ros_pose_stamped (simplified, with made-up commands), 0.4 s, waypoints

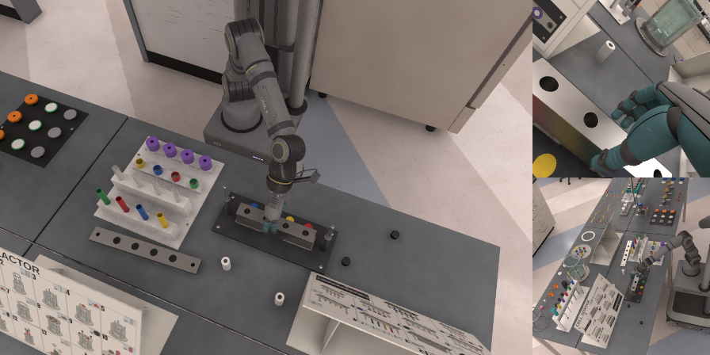R 449 276 80, -4 3 -100, 100 -2 -4, 43, tips 12 7 107, 20 62 105, 3 63 105. Base. Camera 830 388 990, -47 -17 -86, -38 93 2
pose: {position: {x: 0.4487, y: 0.2764, z: 0.0800}, orientation: {x: -0.716, y: -0.698, z: 0.004, w: 0.023}}
gripper: {position: 0.0435}
thumb: {thumb_x: 0.0122, thumb_y: 0.0067, thumb_z: 0.1066}
index: {index_x: 0.0202, index_y: 0.0622, index_z: 0.1055}
middle: {middle_x: 0.0033, middle_y: 0.0632, middle_z: 0.1052}
base: {forward: 0.0000, left: 0.0000, turn_left: 0.000}

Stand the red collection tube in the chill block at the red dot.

pose: {position: {x: 0.4976, y: 0.2100, z: 0.1300}, orientation: {x: -0.716, y: -0.698, z: 0.006, w: 0.025}}
gripper: {position: 0.0551}
thumb: {thumb_x: 0.0123, thumb_y: 0.0022, thumb_z: 0.1043}
index: {index_x: 0.0198, index_y: 0.0704, index_z: 0.1055}
middle: {middle_x: 0.0051, middle_y: 0.0705, middle_z: 0.1050}
base: {forward: 0.0000, left: -0.0003, turn_left: 0.000}
